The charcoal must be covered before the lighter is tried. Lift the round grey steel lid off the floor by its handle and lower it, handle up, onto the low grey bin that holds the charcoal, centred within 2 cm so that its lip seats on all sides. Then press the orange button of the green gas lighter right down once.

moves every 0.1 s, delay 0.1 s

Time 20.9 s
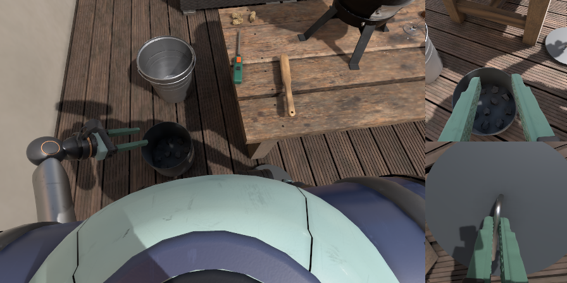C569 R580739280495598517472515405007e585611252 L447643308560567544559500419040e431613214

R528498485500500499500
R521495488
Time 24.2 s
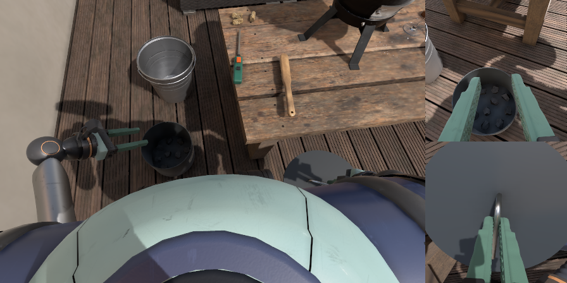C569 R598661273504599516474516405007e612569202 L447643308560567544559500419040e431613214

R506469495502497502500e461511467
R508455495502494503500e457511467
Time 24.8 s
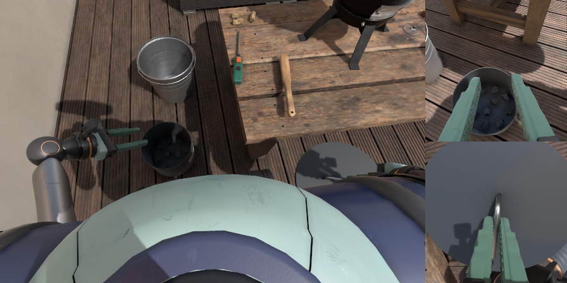C569 R599639274495598518483517403007e596576192 L447643308560567544559500419040e431613214

R477473542500492504500e529526553
R475475543500492504500
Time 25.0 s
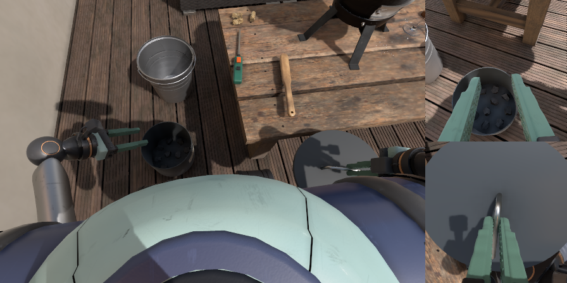C569 R595632282491598518489517402007e599584200 L447643308560567544559500419040e431613214

R475477542499493504500e540498560
R474478542499493504500e540486563
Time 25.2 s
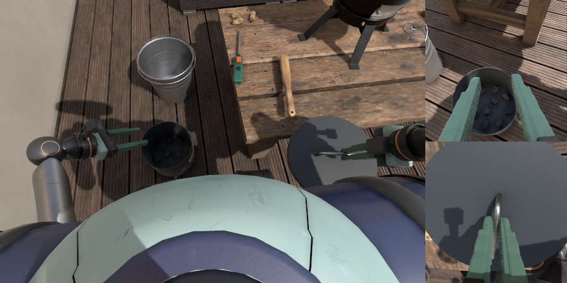C569 R589626291487598517494516401007e606588213 L447643308560567544559500419040e431613214

R471480540500493504500e531485562
R467483538500493503500e522486562
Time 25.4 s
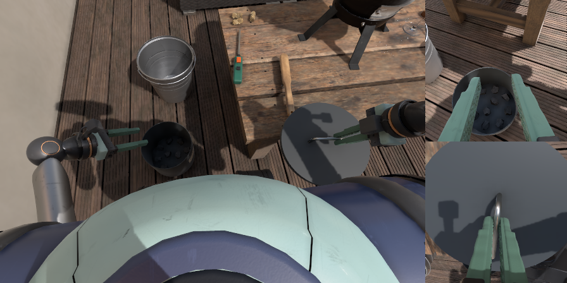C569 R582621302483597514500515401007e618584233 L447643308560567544559500419040e431613214

R462487533500493503500e513486560
R458491528500493503500e507484556
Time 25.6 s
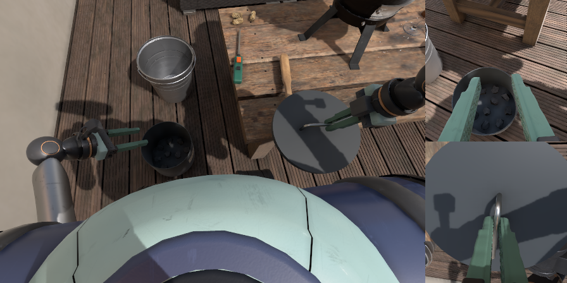C569 R575617310481597513505514401007e622580247 L447643308560567544559500419040e431613214

R455496521500494502500e498492551
R454500516500495501500e486506547
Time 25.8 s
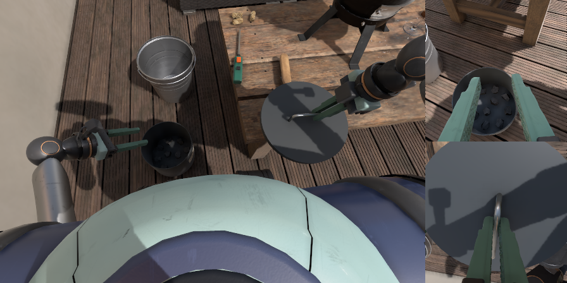C569 R566616315479597512510514402007e622578258 L447643308560567544559500419040e431613214

R450504513500495502500e473521543
R447505512500494502500
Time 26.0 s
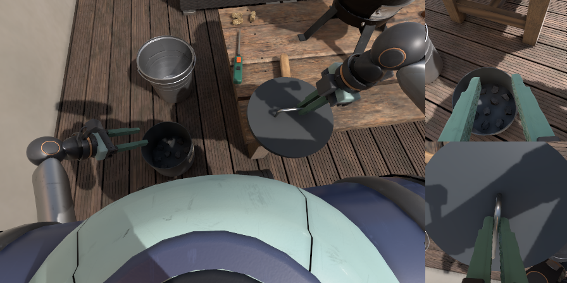C569 R558616318479597511513514402007e619579263 L447643308560567544559500419040e431613214

R446505511500494501500
R445505510500494500500e461514539
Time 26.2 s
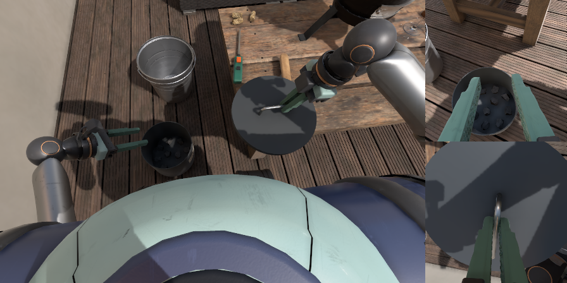C569 R547617320478597509517513402007e612585272 L447643308560567544559500419040e431613214

R446505510500494501500e462508535
R446505511500494501500
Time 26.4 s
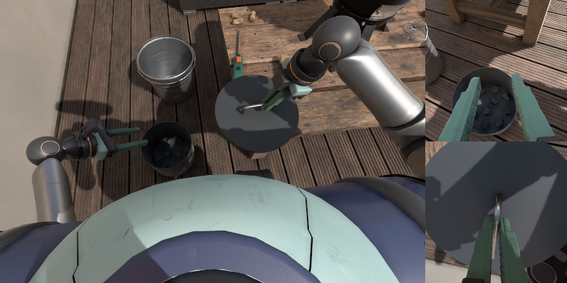C569 R535619322478597508521513403007e603589281 L447643308560567544559500419040e431613214

R447505510500494501500
R447505510500494501500
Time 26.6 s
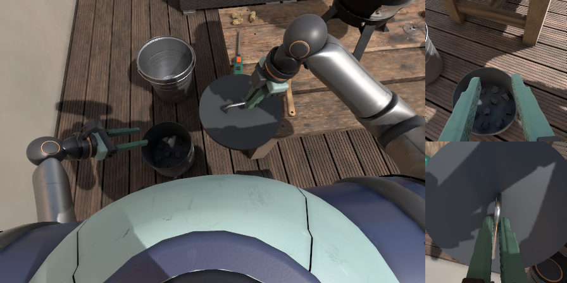C569 R521621325477597506526512404007e589591291 L447643308560567544559500419040e431613214

R448509509500494501500
R451515509500494500500
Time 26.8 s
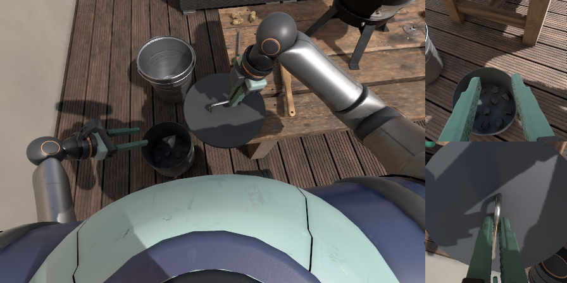C569 R510622327477597505531512406007e579592295 L447643308560567544559500419040e431613214

R456521508499493500500
R464524506499493500500
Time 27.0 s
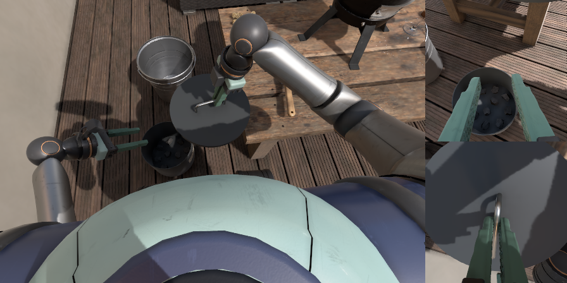C569 R499626329477597503535511407007e570592298 L447643308560567544559500419040e431613214

R472529503500494499500 L505505504
R478533502500494499500 L512511508
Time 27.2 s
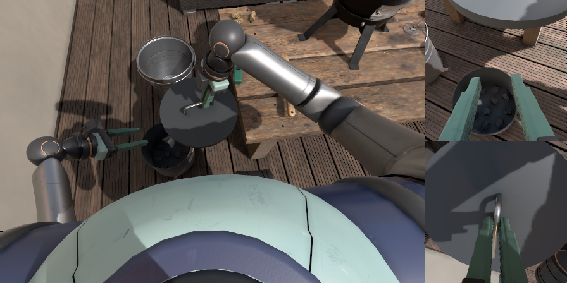C569 R492632330478598501540510409007e565593298 L447643309560567544559500419040e432613215

R483535501499494499500 L517515512
R486537501499494499500e482508493 L519517514
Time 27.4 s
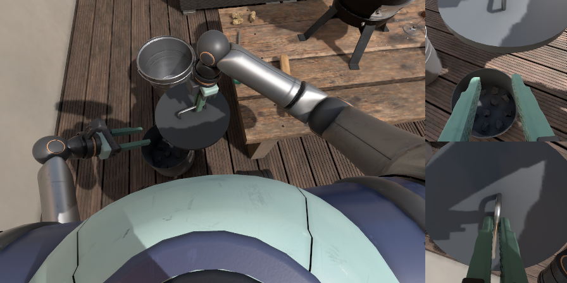C569 R487640331479598500545509411007e561594298 L450646311560567544559500419040e434614217

R488537501500494499500e481508492 L520518514
R489538500500494498500e481505494 L520518513
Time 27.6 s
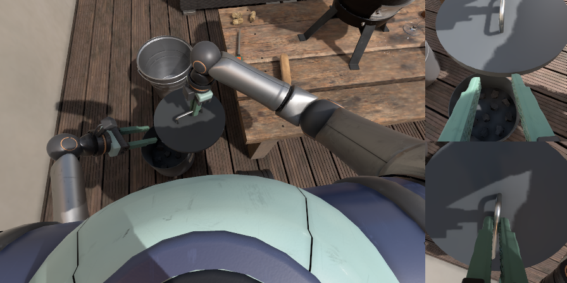C569 R485648331481598498549508413007e556596296 L454650314560567544559500419040e436615219

R489537500500494498500 L520518513
R488536500499494498500 L520518513e501501509
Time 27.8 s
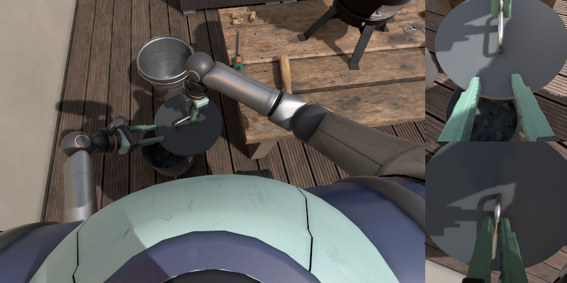C569 R482657331483598497553507415007e552596295 L459654317560567544559500419040e438615221

R490532501499495499500 L518517513e497501508
R492524501500496499500 L514514510e501501508
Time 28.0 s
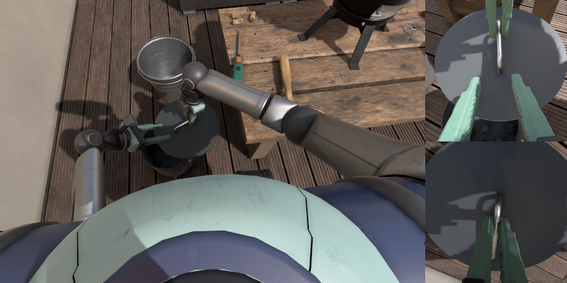C569 R480663331484599496556506417007e549596294 L462657319560567544559500419040e438615222

R496514500 L510508507
R498504500
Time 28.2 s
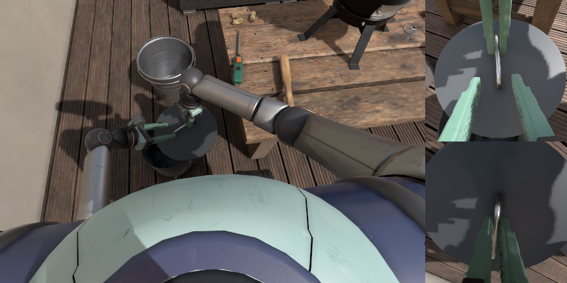C569 R478669331485599495559505419007e544595294 L466661322560567544559500419040e439615225

hold
hold
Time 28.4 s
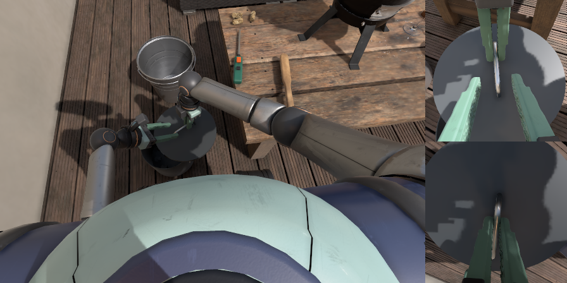C569 R478670331485599495559505419007e544596294 L466661322560567544559500419040e439616225

L506507504501500500485e496500503
L512514508e494500508
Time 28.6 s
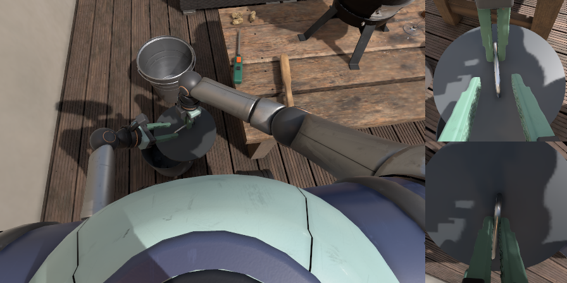C569 R478670331485599495559505419007e544596294 L467661322560567544559500420040e438616225

L514516510500500500500e497500510
L513514509e498500511
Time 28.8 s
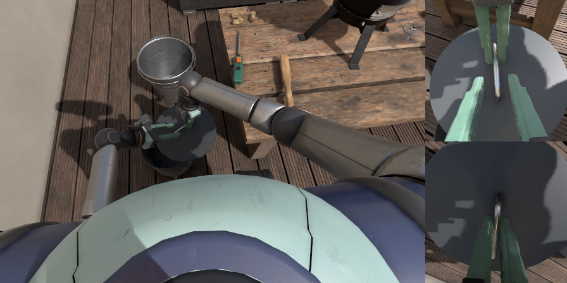C569 R478670331485599495559505419007e544596294 L469664324560567544559500419027e437615226

L511512508e494499510
L508510506e492499508
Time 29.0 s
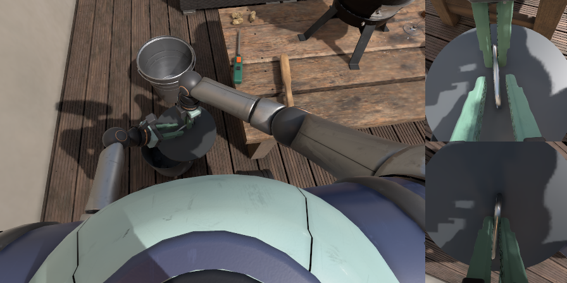C569 R478670331485599495559505419007e544596294 L472668326560567544559500419025e436615230

L505505504e495499505
hold
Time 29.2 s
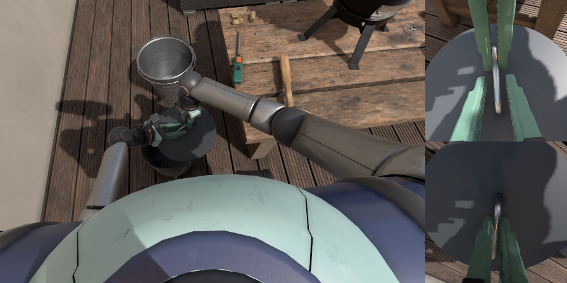C569 R478670331485599495559505419007e544596294 L474670327560567544559500419025e435615231

L500500500
L499500500500500500475
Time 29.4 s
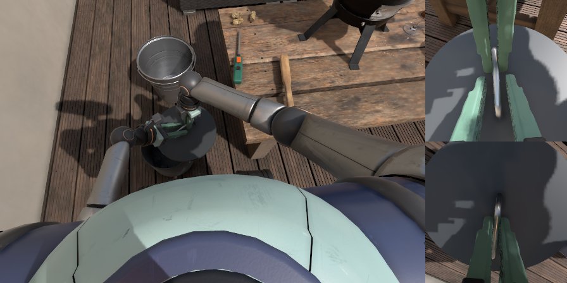C569 R478670331485599495559505419007e544596294 L474670328560567544559500419025e435615231

hold
L500500500
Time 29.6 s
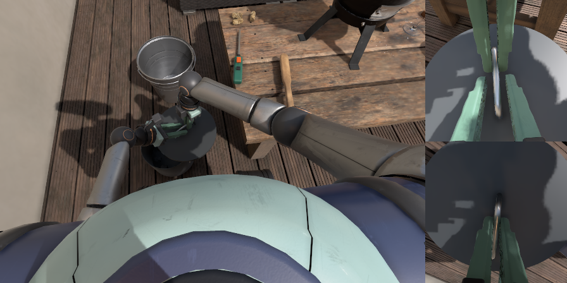C569 R478670331485599495559505419007e544596294 L474670328560567544559500419020e435615231

hold
hold
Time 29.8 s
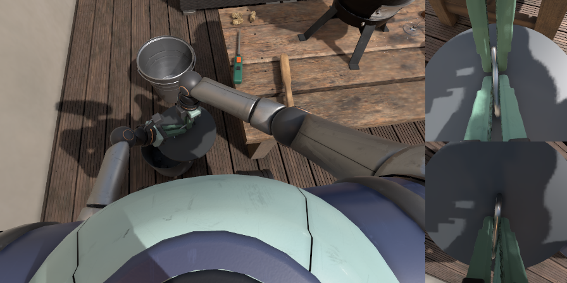C569 R478670331485599496559505419007e544596294 L474670328560567544559500419008e435615231

hold
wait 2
R500500500500499500523
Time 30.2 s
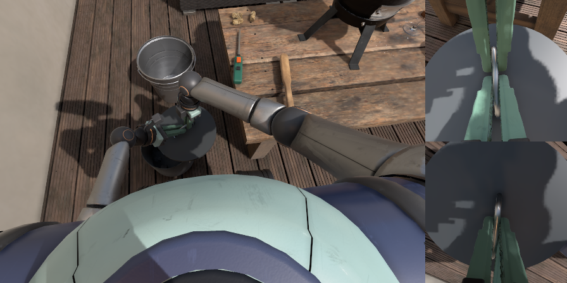C569 R478670331485599495559505419007e544596294 L474670327560567544559500419007e435615231

hold
hold
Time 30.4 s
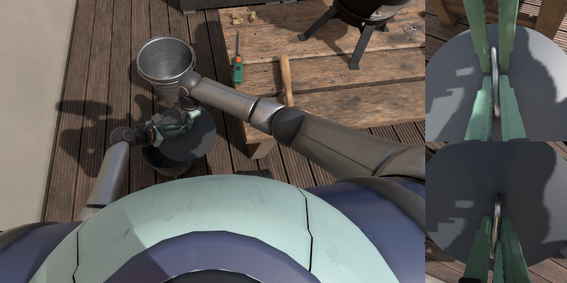C569 R478670331485599495559505420016e544596294 L474670327560567544559500419007e435615231

hold
hold
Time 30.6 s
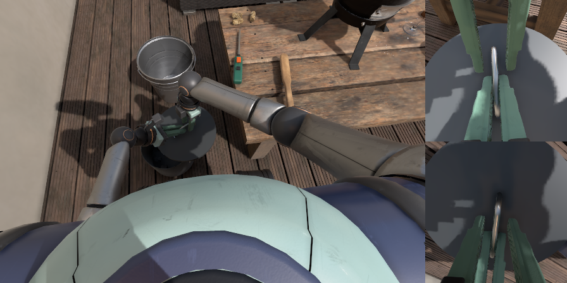C569 R478670331485599495560505420030e544596294 L474670328560567544559500419007e435615231

hold
R502494500
R505484502
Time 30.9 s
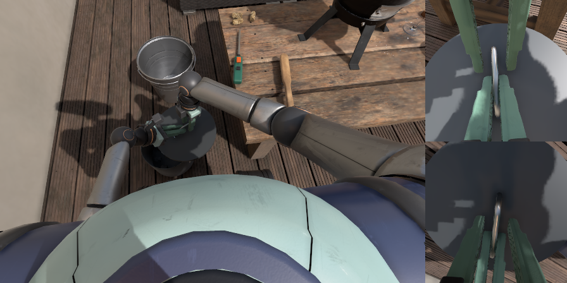C569 R478670331485599495560505420030e544596294 L474670328560567544559500419007e435615231

R508474505500501500500 L495501500500499500500
R512468508501502500500 L486507499500497500500
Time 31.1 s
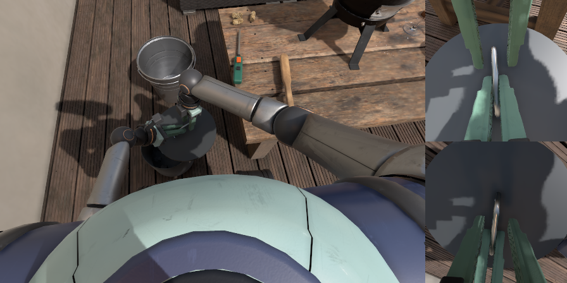C569 R479667331485599495559505420030e546595294 L474670328560567544559500419007e435615231

R515466513505505501500 L478512498500495500500
R520466521510509502500 L475515497500495500500
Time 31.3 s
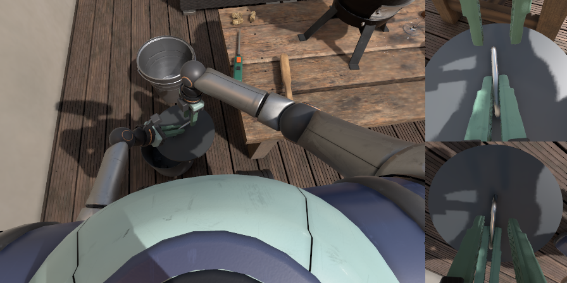C569 R482658334485599498558507419030e552595296 L470672327558567546562500421007e434615230

R523467527513511502500 L474517497500495500500
R525467530514512502500 L476517498499495500500
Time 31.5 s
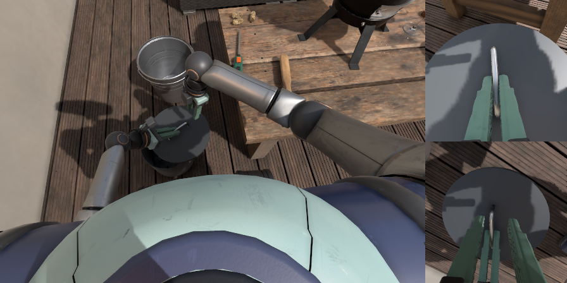C569 R485652337484599505553513416030e556594297 L466675327557567547564500423007e433615230

R527468532514513502470 L479517499499496500500
R531471534514513502500 L482517499500497501500
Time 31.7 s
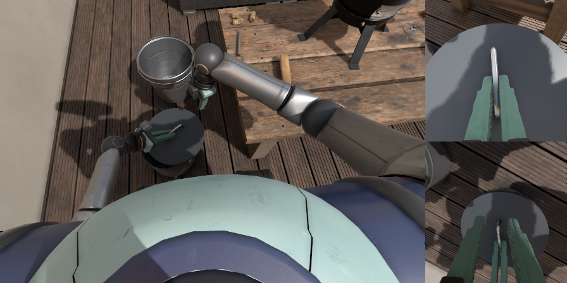C569 R491645344483597517545523414030e562594298 L461679327555567549567499426007e432615230

R534476535514513502500 L483518498500496501500
R536480536514512502500 L484517499500496500500
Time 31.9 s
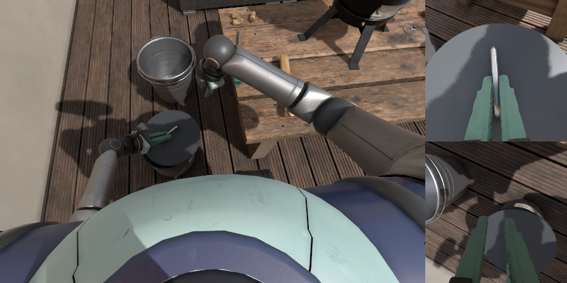C569 R497639351484595528536532413016e567593298 L457683326554568550568500427007e431615231

R537484536512511502500 L485516499500497500500
R538488536511510502500 L487514499500498500500
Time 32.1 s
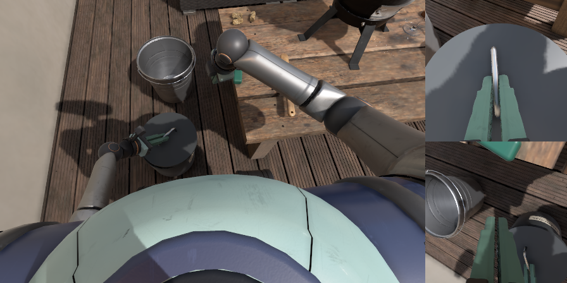C569 R505634359486591540527542413000e573592297 L454687326552568552571500429007e431615231

R538491535511509501500 L491511499500498500500
R536492532510509501500
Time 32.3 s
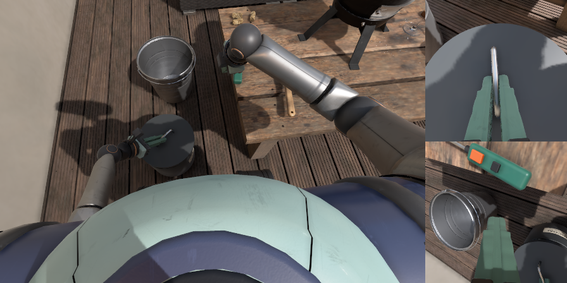C569 R516631368488586550518551416000e580590296 L450691326551568553572500431007e431614233

R531493528509508501500 L499500500
R523495520507506501500
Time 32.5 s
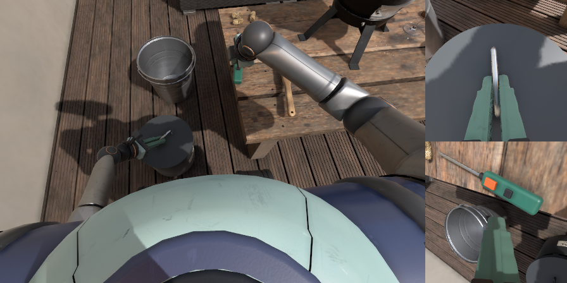C569 R522629374491583555514556418000e582590296 L450692326551568553573500431007e431614233

R514497512504503500500
hold
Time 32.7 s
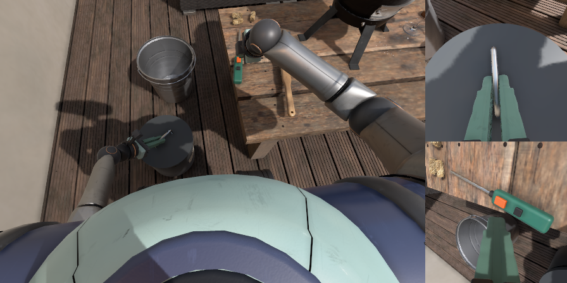C569 R528628379493579561509561421000e584589295 L450692326551568553573500431007e431614233

hold
R500500500
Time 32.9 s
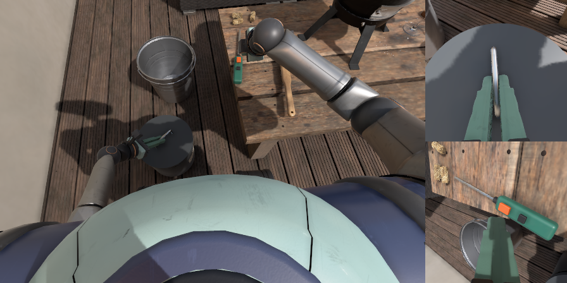C569 R528628380493579561509561422000e584589295 L450692326551568553573500431007e431614233

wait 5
L499506500
L498514499
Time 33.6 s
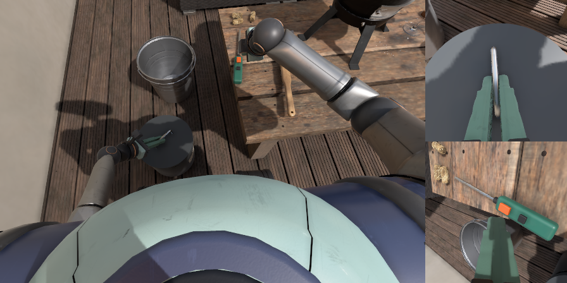C569 R528628380493579561509561422000e584589295 L450692326551568553573500431007e431614233

L498516499
L499514499
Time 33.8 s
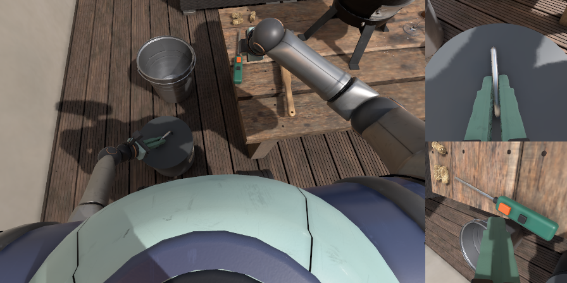C569 R528628380493579561509561422000e584589295 L449695326551568553572500431007e431614235

L500511500
L500511500
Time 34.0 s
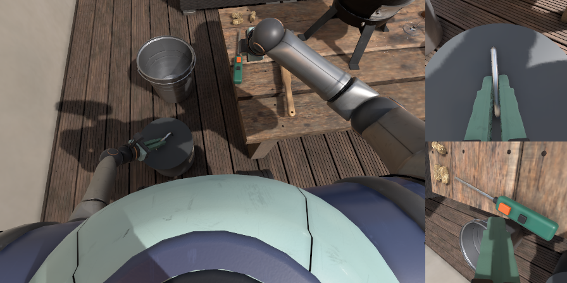C569 R528628380493579561509561422000e584589295 L449699326551568553573500431007e432614239

L500510500
L500509499
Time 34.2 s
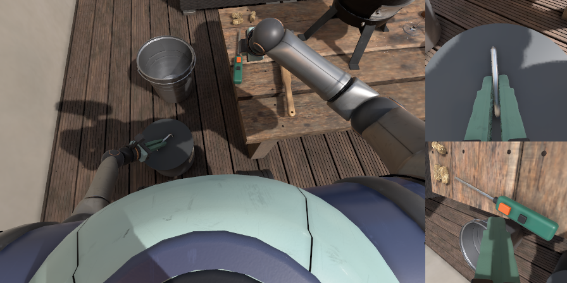C569 R528628380493579561509561422000e584589295 L449701326551568553572500431007e432614242

L500505500
hold
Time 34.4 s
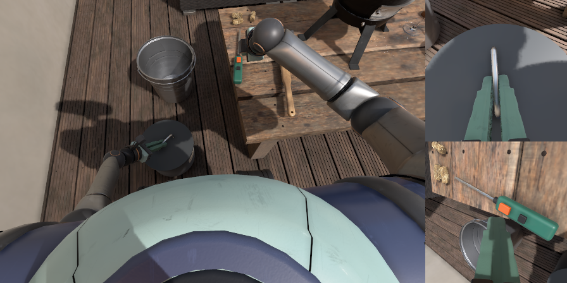C569 R528628380493579561509561422000e584589295 L449702326551568553573500431008e432614243

hold
L500503499499500500528
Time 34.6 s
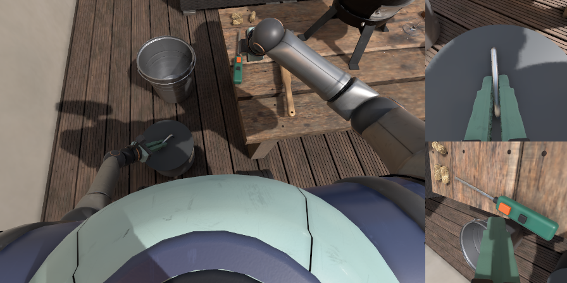C569 R528628380493579561509561422000e584589295 L449702326551568553573500431007e432614243

hold
L500501499500500500500
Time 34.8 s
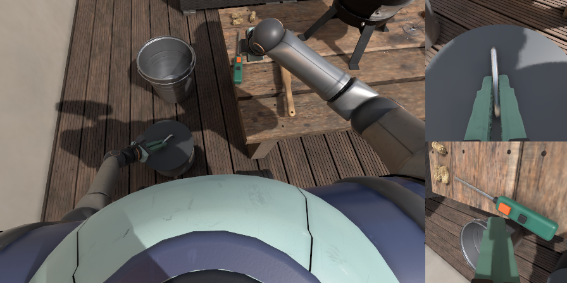C569 R528628380493579561509561422000e584589295 L449703326551568553573499431016e432613243

hold
hold
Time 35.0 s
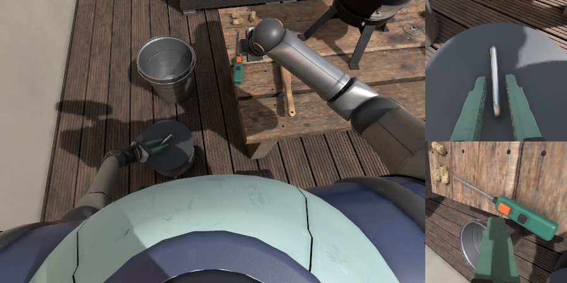C569 R528628380493579561509561422000e584589295 L449703326551568553573499431034e432613243

hold
L499499499
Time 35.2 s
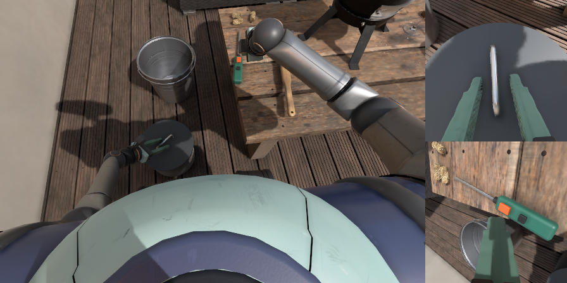C569 R528628380493579561509561422000e584589295 L449703326551568553573500431035e432613243

L494491494
L488482488500500500540
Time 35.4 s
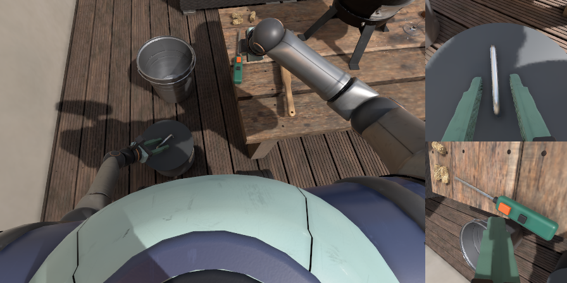C569 R528628380493579561509561422000e584589295 L449702325551568553573500431035e432614243

L484473483500500500540
L482466482500500500540
